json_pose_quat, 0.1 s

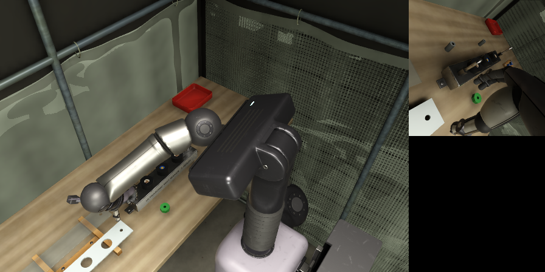R 446 41 117, 0 0 -100, 30 -96 0, 68, tips 12 -1 104, 19 80 105, 5 79 105, -8 34 55. Base. Camera -95 355 977, 44 -55 -71, -79 -62 -1
{"arm": {"position": [0.446, 0.041, 0.117], "rotation": [0.001, -0.989, -0.149, -0.002], "gripper": 0.068, "thumb": [0.012, -0.001, 0.104], "index": [0.019, 0.080, 0.105], "middle": [0.005, 0.079, 0.105], "ring": [-0.008, 0.034, 0.055]}, "base": [0.000, 0.000, 0.000]}

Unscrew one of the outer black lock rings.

{"arm": {"position": [0.471, -0.036, 0.138], "rotation": [-0.002, -0.988, 0.155, 0.000], "middle": [0.005, 0.080, 0.105], "ring": [-0.008, 0.034, 0.056]}}
